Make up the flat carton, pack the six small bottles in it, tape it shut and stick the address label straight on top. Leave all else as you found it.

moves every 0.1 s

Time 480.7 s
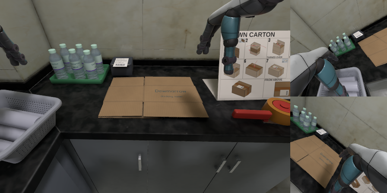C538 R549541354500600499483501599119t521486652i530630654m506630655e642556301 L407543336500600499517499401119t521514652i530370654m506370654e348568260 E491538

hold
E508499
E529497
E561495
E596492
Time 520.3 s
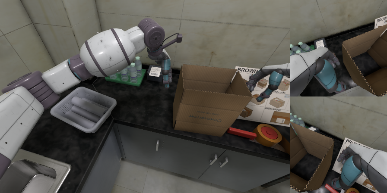C546 R622611368469593483511522597070t521513653i530603655m506603654e668553240 L525611385519588456480460411070t521487653i530397655m506397655e408580335 E506546

R490500509500498500500 L488500500500498500500 B501502489
R489500509500497500500 L487500501500497500500 B501503487
R488500510500497500500 L486501501500497500500 B501503486
R486500511500497500500 L485501500500497500500 B501503485
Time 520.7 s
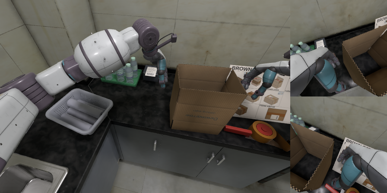C546 R617611371469593481507522597070t521513653i530603655m506603654e667554246 L520611385521588457483460410070t521487653i530397655m506397655e403581333 E506546

R485500512500497500500 L484500500500497500500 B501503485
R484500512500497500500 L483500501500497500500 B502504483
R484500513500497500500e495502518 L482500501500497500500 B502504482
R482500514500496500500e494501519 L481500500500496500500 B502504480
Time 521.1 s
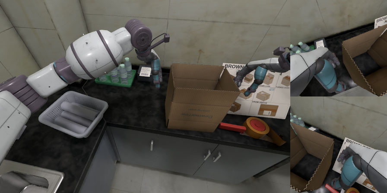C546 R611611376470593480503522598070t521513653i530603655m506603654e665556253 L513611385523588458487460409070t521487653i530397655m506397655e398581330 E506546

R481500514500496500500 L479500500499496500500 B502504480
R479499514500496500500 L479499499500496500500 B502504479
R479500514500496500500 L477501499500496500500 B502505478
R477501515500495500500 L477501498500495500500 B502505477
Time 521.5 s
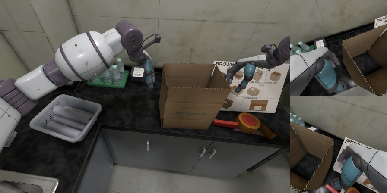C546 R603612382471593478497522597070t521513653i530603655m506603654e661558261 L504612385526588460493460409070t521487653i530397655m506397655e391581327 E506546

R477499515501495500500 L476499499499495500500e480495491 B502505476
R475500515500495500500 L476500498499495500500 B502505476
R476501515500495500500 L475500498500495501500 B502505475
R474500515500495500500 L475500496500495501500 B503505475
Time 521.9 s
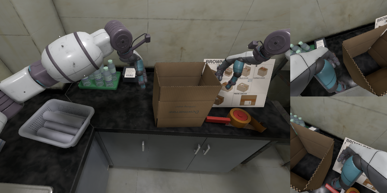C546 R593611388473593476490522597070t521513653i530603655m506603654e657560270 L495611384528588462499460408070t521487653i530397655m506397655e382580322 E506546

R473500514500495500500 L474500496500495500500 B503505474
R472500514500495500500e488501522 L473501496500495500500 B503506474
R472501514500495500500 L473501496500495500500 B502506473
R472499513501495500500 L474499495500495500500 B502506473
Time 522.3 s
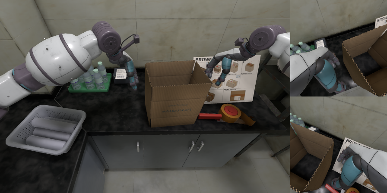C546 R582611393475593474483522596070t521513653i530603655m506603654e652561279 L484611382531588464506460408070t521487653i530397655m506397655e374580316 E506546

R471500512500495500500 L474499493499495500500 B503506473
R471500512500494500500 L474500493499495500500 B503506473
R471501513500494500500 L474501494500495500500 B503505473
R471502512500495500500 L473501494500495500500 B502505473
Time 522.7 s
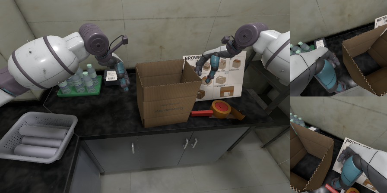C546 R571611398477593472476522594070t521513653i530603655m506603654e646563288 L474611380534588466512460409070t521487653i530397655m506397655e366579309 E506546

R470500510500495500500e485500520 L474499492500494500500e479492482 B503506473
R471499509500495500500 L475499491500494500500 B503506473
R471499509501495500500 L475500491500495500500 B503506473
R470501509500495500500 L475501491499495500500 B502505474
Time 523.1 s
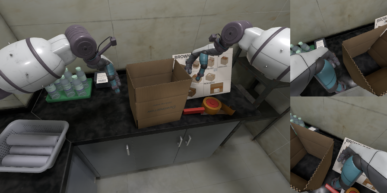C546 R559611402479593471469522593070t521513653i530603655m506603654e639563296 L464611377536588469519460410070t521487653i530397655m506397655e358576302 E506546

R471501509500495500500 L476500491499495500500 B502505474
R472499508500495500500 L477500490500495500500 B502505475
R473500506500495500500 L478500490500496500500 B502505475
R473500505500495500500e484499515 L478500490500496500500 B502505476
